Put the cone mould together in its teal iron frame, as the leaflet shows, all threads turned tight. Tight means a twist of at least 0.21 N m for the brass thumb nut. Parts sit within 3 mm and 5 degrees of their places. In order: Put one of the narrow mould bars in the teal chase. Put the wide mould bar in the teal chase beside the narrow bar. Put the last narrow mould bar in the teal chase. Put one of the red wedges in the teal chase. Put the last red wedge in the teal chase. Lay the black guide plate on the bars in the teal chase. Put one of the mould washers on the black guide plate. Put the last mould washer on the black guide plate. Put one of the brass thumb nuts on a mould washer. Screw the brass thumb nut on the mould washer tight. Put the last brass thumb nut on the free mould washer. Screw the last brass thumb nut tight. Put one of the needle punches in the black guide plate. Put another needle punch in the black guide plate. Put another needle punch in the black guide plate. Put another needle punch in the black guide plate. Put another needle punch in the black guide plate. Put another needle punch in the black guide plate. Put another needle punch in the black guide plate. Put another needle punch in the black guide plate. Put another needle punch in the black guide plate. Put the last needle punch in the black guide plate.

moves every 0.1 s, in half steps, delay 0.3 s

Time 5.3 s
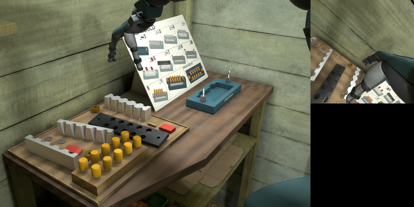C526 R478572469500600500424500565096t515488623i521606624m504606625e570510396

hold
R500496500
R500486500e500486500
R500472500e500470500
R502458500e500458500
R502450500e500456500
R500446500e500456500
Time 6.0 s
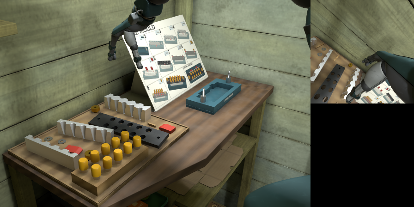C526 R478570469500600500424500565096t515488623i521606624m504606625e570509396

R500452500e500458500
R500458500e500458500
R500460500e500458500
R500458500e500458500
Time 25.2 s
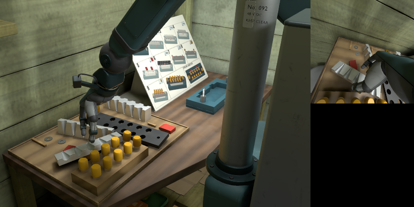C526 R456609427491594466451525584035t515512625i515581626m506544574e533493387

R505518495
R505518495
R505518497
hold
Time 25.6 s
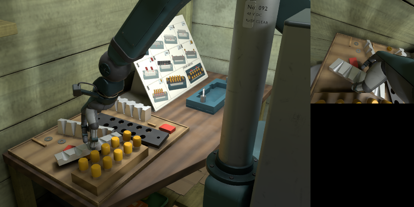C526 R456614427492593465453527584035t515512625i515581626m506544574e530496389

hold
hold
hold
R500500498t500507500i500495500
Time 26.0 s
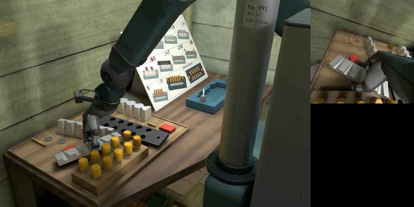C526 R457618427492593465453527584035t515512625i515581626m506544574e529498389

hold
Ri500495500
Rt500504500i500494500
Rt500504500i500494500
Rt500501500i500498500
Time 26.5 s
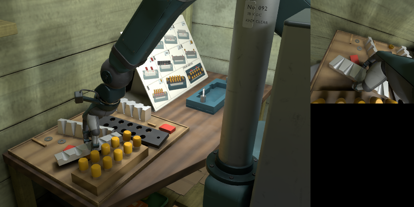C526 R457618427492593465453527584029t515517625i515578626m506544574e529498389

Rt500510498i501490498m500500499
Rt501520495i502480495m500500497
Rt502526492i503474492
Rt502525493m500500497
Rt502527493i504473492m500500497
Rm500500497
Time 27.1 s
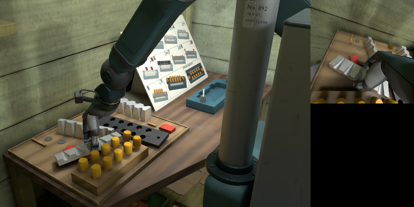C526 R457618427492593465453527584023t515520624i515574625m506544572e529498389

Rm500500497
hold
R500494500m500500497
R498488501
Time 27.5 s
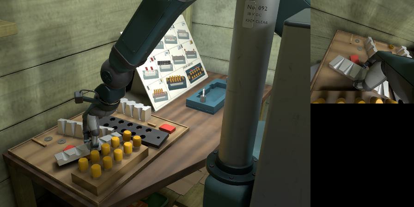C526 R457618427492593465453527584023t515520624i515573625m507544568e529498389

R495478503m500500497
R495470503
R498462501
R500458500m500501499
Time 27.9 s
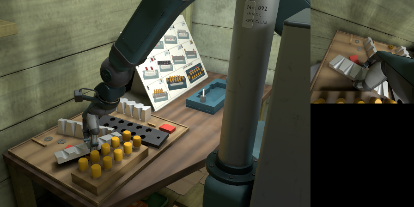C526 R457617427492593465453528584023t515521624i515573625m507544565e530497389

R498458501
R498464501
R498472501
hold
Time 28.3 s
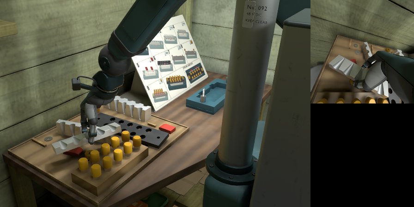C526 R456609427492593465453527584023t515521624i515573625m507544563e532494388

R500494498
hold
hold
hold
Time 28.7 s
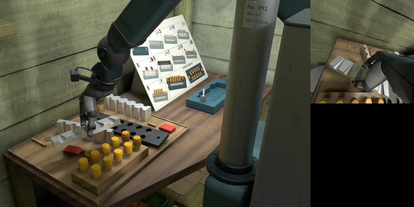C526 R456605428492593465453527584023t515521624i515573625m507545563e534492387

R509482498502498500500
R522470495504494501500
R548470487510486500500
R573480478516478500500
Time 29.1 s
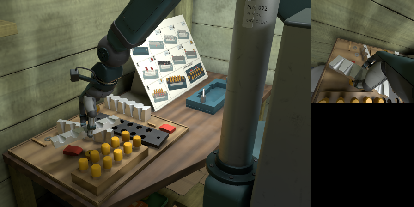C526 R456605427492593465453527584023t515521624i515573625m507545563e534492386

R587486473518474500500
R589488472521474499500
R591488472521474499500
R591488472521474497500
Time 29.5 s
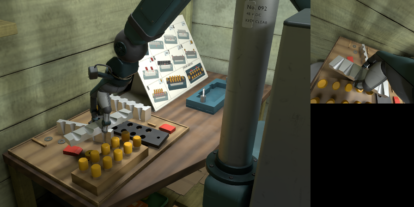C526 R468600425495596473443520580023t515521624i515573625m507545563e541484383

R591488472521476497500
R591492472522476495500
R586502475522478495500t504527492
R575516479517482496500
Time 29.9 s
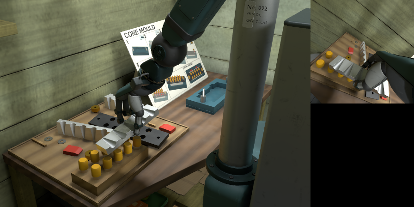C526 R487598420499599488429508570023t515521624i516573625m507545563e553476377

R548532487511490496500
R522544495505494497500
R506544499
R502536500
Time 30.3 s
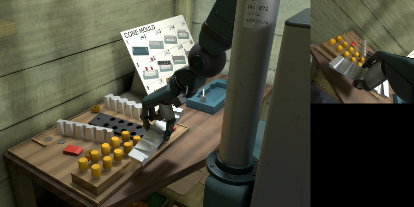C526 R504600415502600503420500560023t516521624i516573625m507545563e562471371

R500520500
hold
hold
Rt501527492
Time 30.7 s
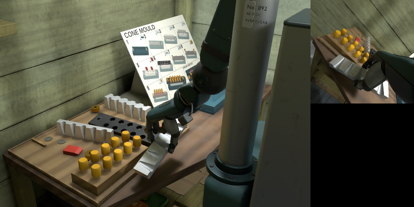C526 R505608415503600504419501558023t517521624i516573625m507545563e557474377

hold
B506500500
B515500500
B527500500
B537500500
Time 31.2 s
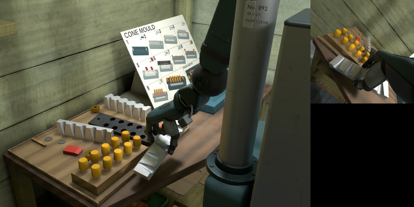C526 R505609415503600504419500558023t516521624i516573625m507545563e556475377

B547500500
B554500501
B561500501
B566500501
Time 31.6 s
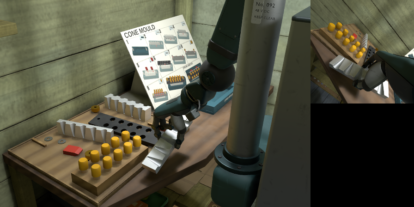C526 R511609423503600504419500558023t516521624i516573625m507545563e562475386

B568500500
B569500500
B568500500
B565500501
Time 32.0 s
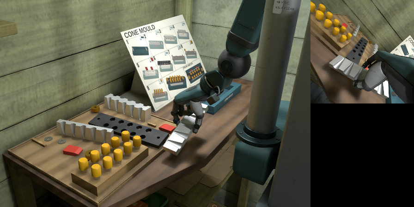C526 R525609443503600504419500558023t516521624i516573625m507545563e576475406

B560500501
B553500500
B545500500
B535500500
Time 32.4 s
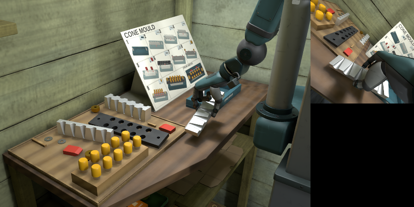C526 R542609467503600504419500558023t516521624i516573625m507545563e592475429

B524500500
B513500500
hold
hold
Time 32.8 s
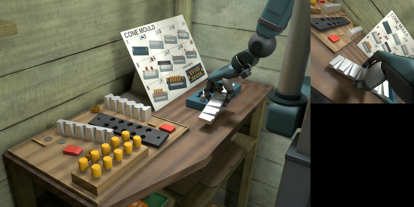C526 R553609483503600504419500558023t516521624i516573625m507545563e604475445

hold
hold
hold
hold
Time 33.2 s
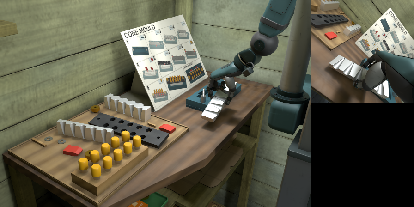C526 R555609485503600504419500558023t516521624i516573625m507545563e605475448

R498512493
R495526488500500502500
R494532490
R498526493
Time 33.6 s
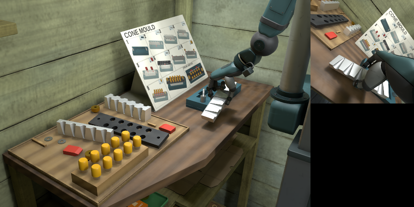C526 R555609485503600504419500558023t516521624i516573625m507545563e605475448

R499520498500500500500
R499518498
R500518498
R500518500t501526493
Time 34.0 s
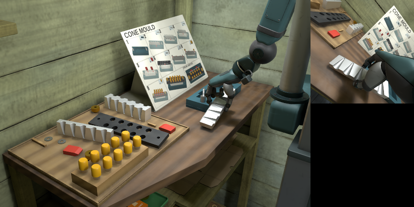C526 R554615483502600503418500558023t516521624i516573625m507545563e600478451

R500518500
R500518500
R500514500
R502510500
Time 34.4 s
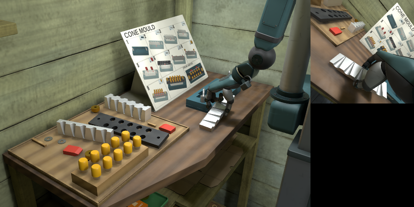C526 R554619483502600503418500558023t516521624i516573625m507545563e596481454

R502510500
R502510500
hold
hold
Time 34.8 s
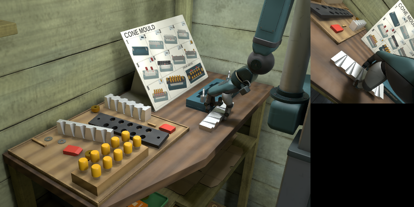C526 R553623483502600503418500558023t516521624i516573625m507545563e594484456

R502502500t501521495i502480495
Rt500507499i500493499
Rt500499500i500501500
Rt500497500i500503500
Rt500495500i500505500
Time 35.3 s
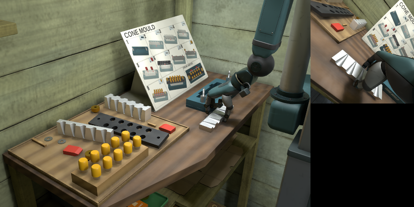C526 R553624483502600503418500558024t515520624i516573625m507545563e593485457

Rt500493500i500508500m500499505
Rt500493500i500508500m500498507
Ri500507500m500498508
Rm500500506
